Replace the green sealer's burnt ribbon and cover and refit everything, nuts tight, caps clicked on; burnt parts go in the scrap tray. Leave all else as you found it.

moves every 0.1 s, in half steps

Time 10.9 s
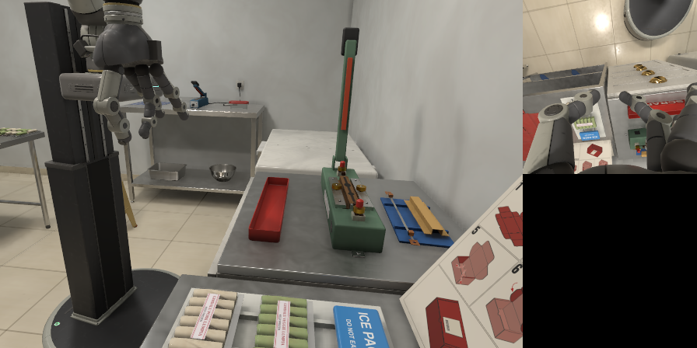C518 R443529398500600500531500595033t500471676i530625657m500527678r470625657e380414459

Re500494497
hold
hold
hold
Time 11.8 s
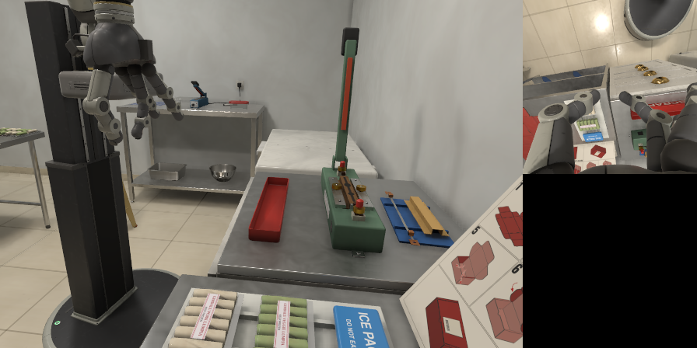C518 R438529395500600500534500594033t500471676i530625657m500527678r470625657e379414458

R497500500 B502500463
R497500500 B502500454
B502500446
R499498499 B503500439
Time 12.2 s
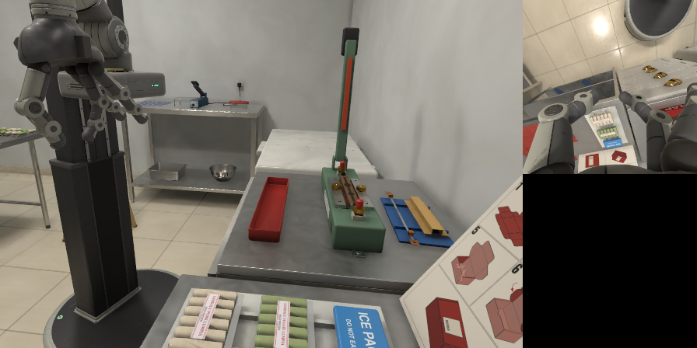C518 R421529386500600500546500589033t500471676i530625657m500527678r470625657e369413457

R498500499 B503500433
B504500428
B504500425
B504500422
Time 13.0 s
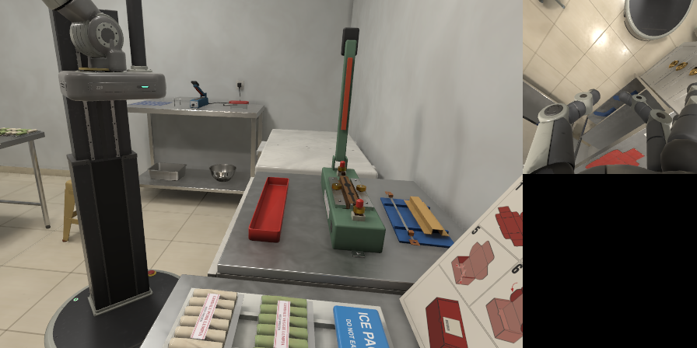C518 R352529374500600500580500560033t500471676i530625657m500527678r470625657e337414460

B503500433
B503500439
B503500446
R502500500 B503500453
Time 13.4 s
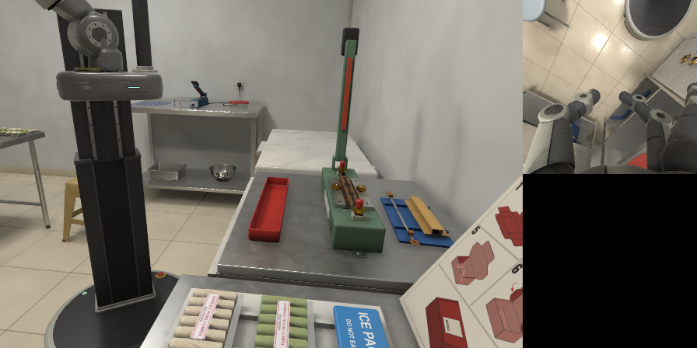C518 R321529379500600500591500542033t500471676i530625657m500527678r470625657e325414466

B502500463
R502500500 B501500473
B501500483
R504500500 B501500492
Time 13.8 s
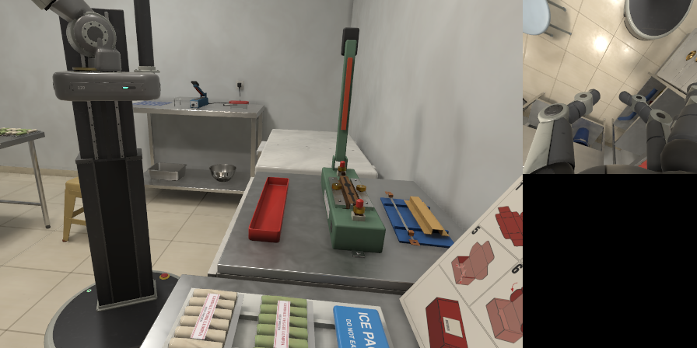C518 R310529382500600500594500535033t500471676i530625657m500527678r470625657e320414469

R504500498 B506500499
B516500501
B529500500
B541500499
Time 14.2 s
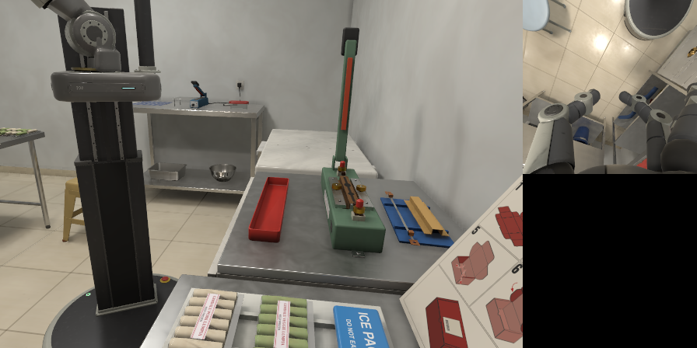C518 R314529374500600500594500535033t500471676i530625657m500527678r470625657e322413463

B551500499
B557500499
B561500499
B562500499
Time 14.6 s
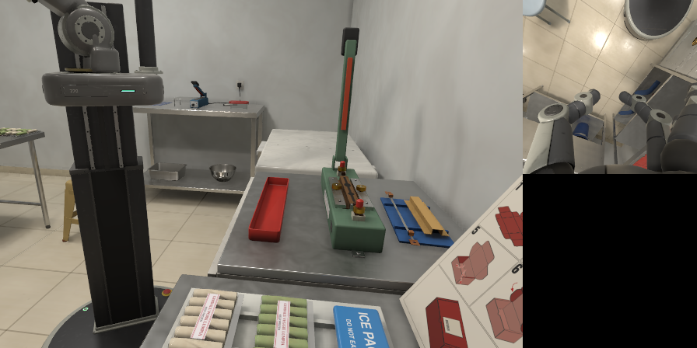C518 R322529350500600500594500535033t500471676i530625657m500527678r470625657e331413440

B560500499
B556500499
B550500499
B541500500
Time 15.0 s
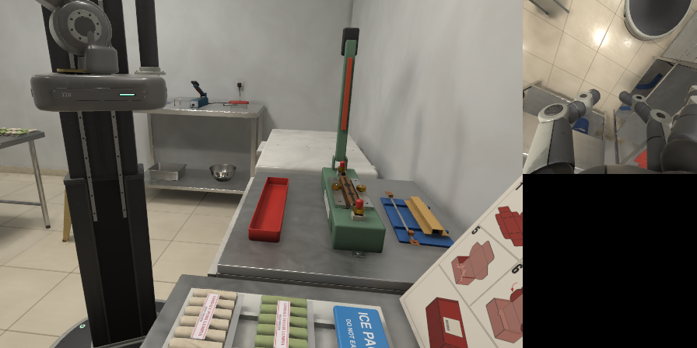C518 R330529327500600500594500534033t500471676i530625657m500527678r470625657e339414416

B529500500
B516500500
B505500501
B500500507
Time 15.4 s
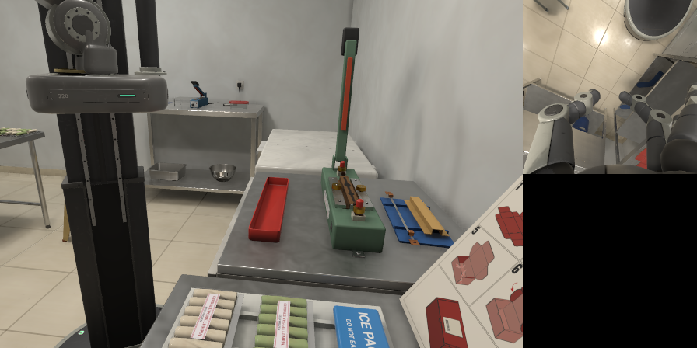C518 R332529321500600500594500534033t500471676i530625657m500527678r470625657e342414408

B501500516
B502500526
R506500496 B503500534
B503500542
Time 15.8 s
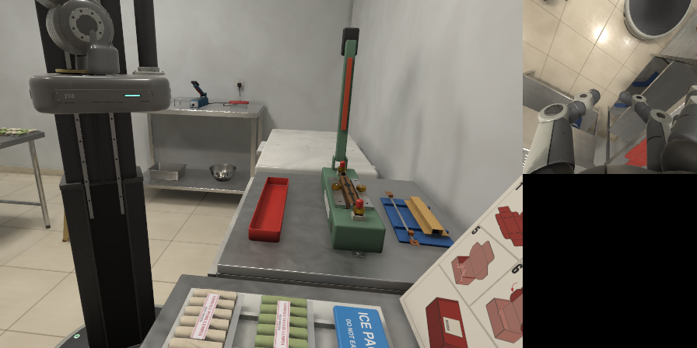C518 R343529317500600500591500541033t500471676i530625657m500527678r470625657e347414405

B504500549
B504500555
B505500561
R502500500 B505500567
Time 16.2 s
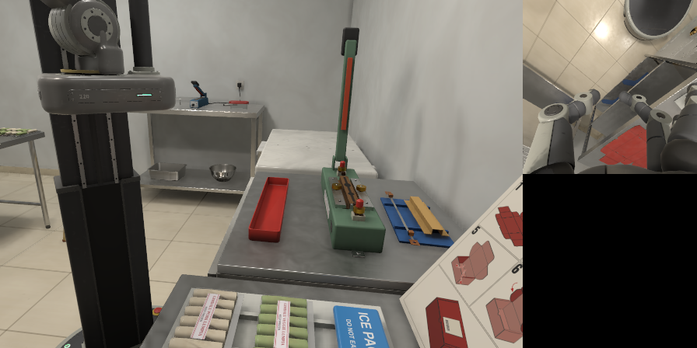C518 R374529309500600500582500558033t500471676i530625657m500527678r470625657e359413397

B505500572
R502500501 B506500575
B506500577
B506500579
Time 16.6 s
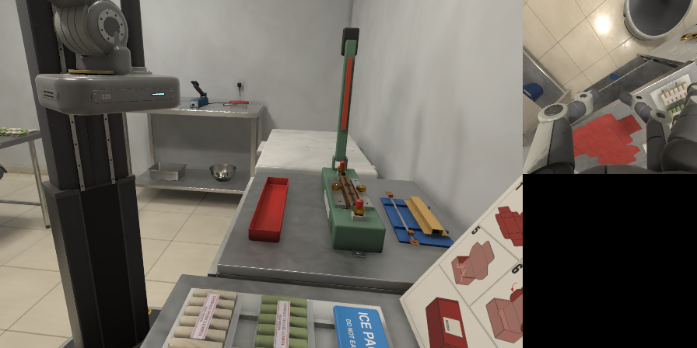C518 R413529308500600500566500575033t500471676i530625657m500527678r470625657e377414389

B506500581
B507500581
B506500579
B506500576
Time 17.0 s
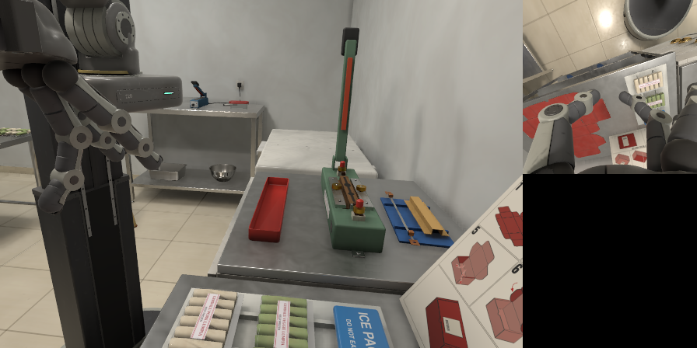C518 R453529316500600500546500589033t500471676i530625657m500527678r470625657e398414386

B506500573
B506500569
B505500564
B504500558
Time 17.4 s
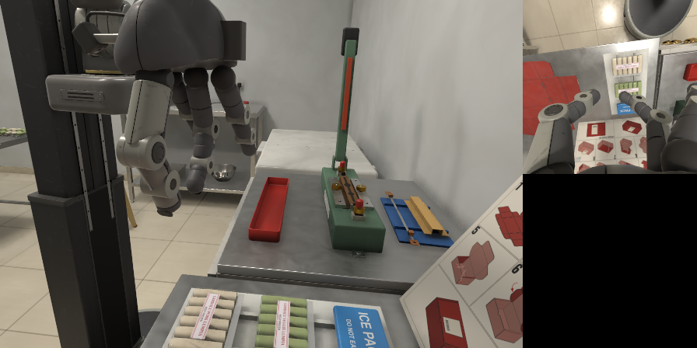C518 R484529330500600500526500596033t500471676i530625657m500527678r470625657e417414388

B504500551
B504500543
R499500498 B503500535
B502500527
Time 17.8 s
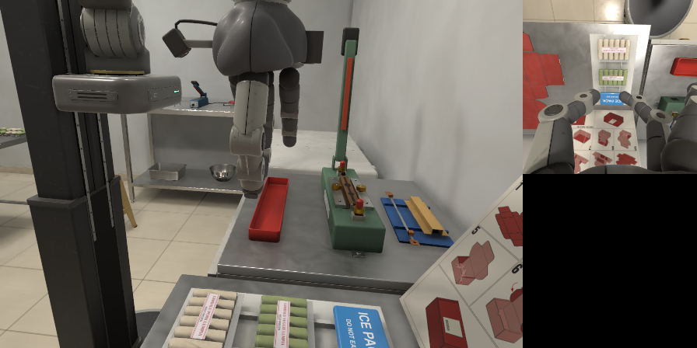C518 R501529341500600500514500599033t500471676i530625657m500527678r470625657e428413391

B501500519
R497500499 B501500510
R497500499
hold
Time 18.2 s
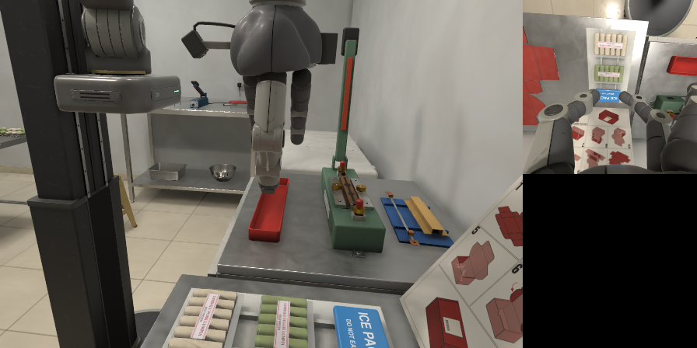C518 R504529344500600500511500599033t500471676i530625657m500527678r470625657e431413392

hold
hold
hold
R529508546500506500500
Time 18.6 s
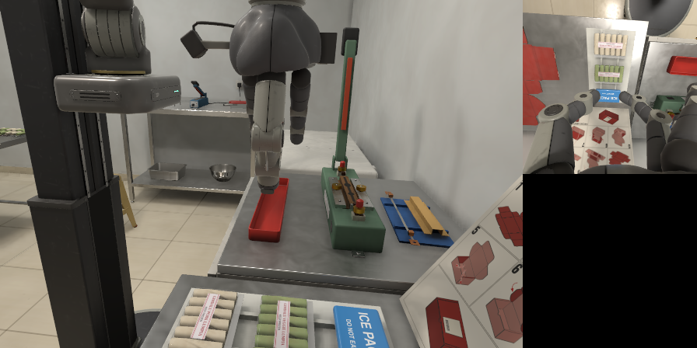C518 R504529345500600500512500599033t500471676i530625657m500527678r470625657e431413392

R557516590502512499500
R570516610503514501500
R569516608501514502500
R567518603502514499500
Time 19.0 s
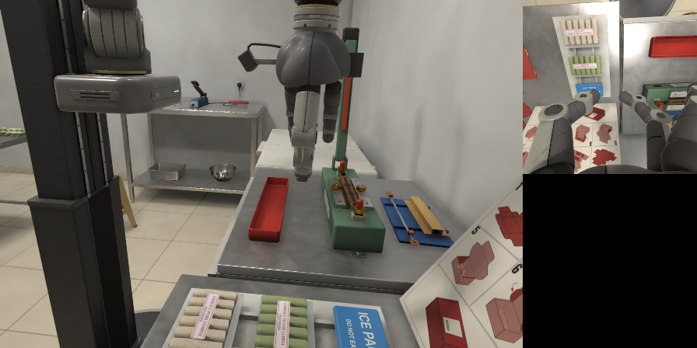C518 R520533368500600501523499597033t500471676i530625657m500527678r470625657e440411397

R565518604502514499500
R566516605502514499500e547504520
R568516606502514499500e549508519
R567518603504514498500
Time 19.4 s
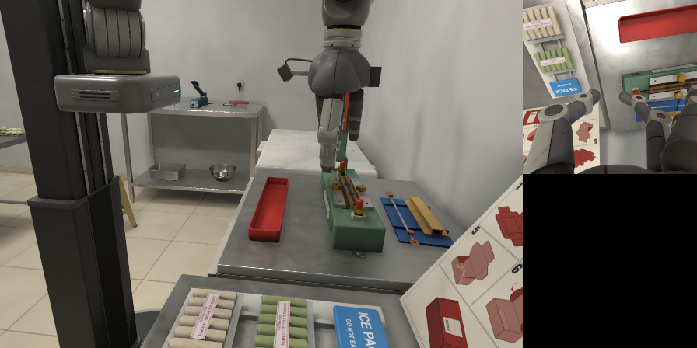C518 R532536389500600502533498595033t500471676i530625657m500527678r470625657e451412402

R567518603504514498500
R566516605502514499500
R566516605501512497500
R566518605501512497500
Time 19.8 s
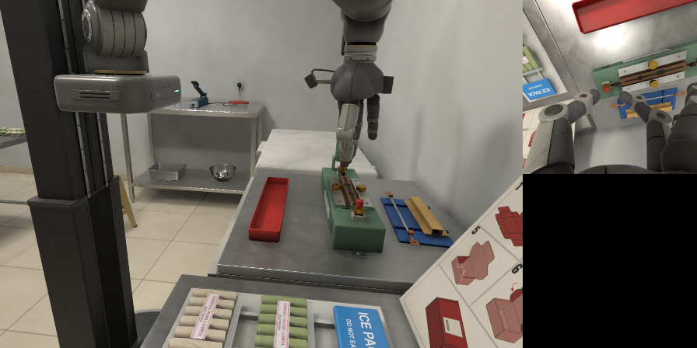C518 R549541415501600503544497590033t500471676i530625657m500527678r470625657e465415409

R567518603502514499500
R567516603502514499500
R563520600501514497500e556532536
R551532582503510496500e549536528
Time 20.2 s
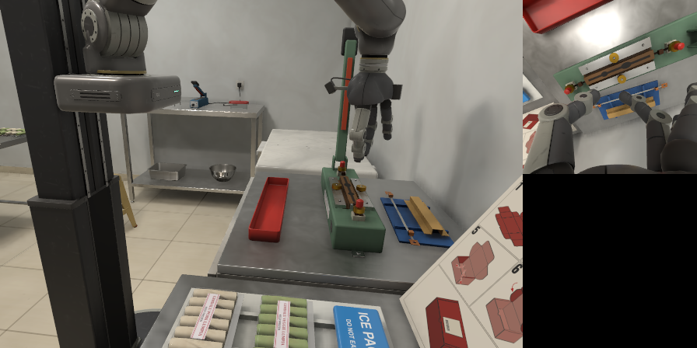C518 R562545435502600503552496585033t500471676i530625657m500527678r470625657e479422419

R537542555503506496500e541534521
R519530526501504497500e524522510
R505510509
hold
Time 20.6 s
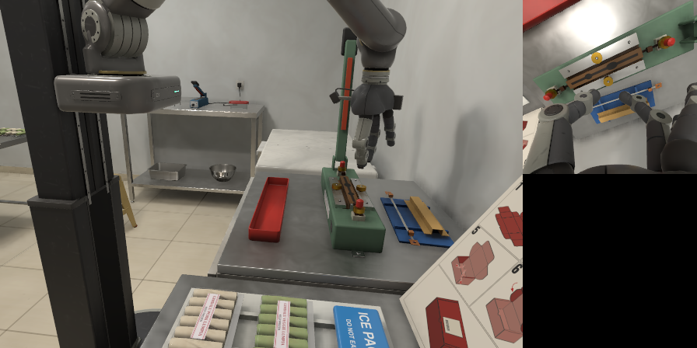C518 R567551443503600504555495583033t500471676i530625657m500527678r470625657e485427422

hold
hold
hold
hold
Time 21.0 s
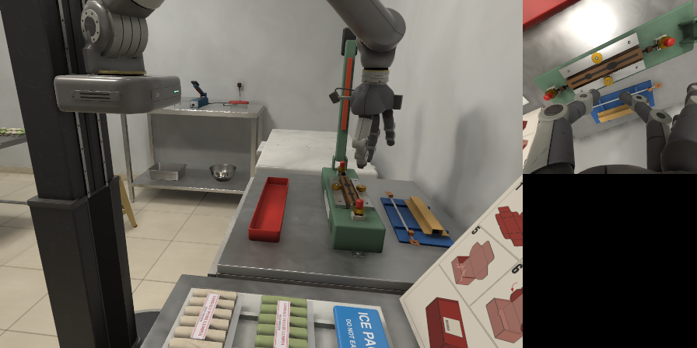C518 R567551443503600504555495583033t500471676i530625657m500527678r470625657e484427422

hold
Re502492517
Re506484536
Re507482542
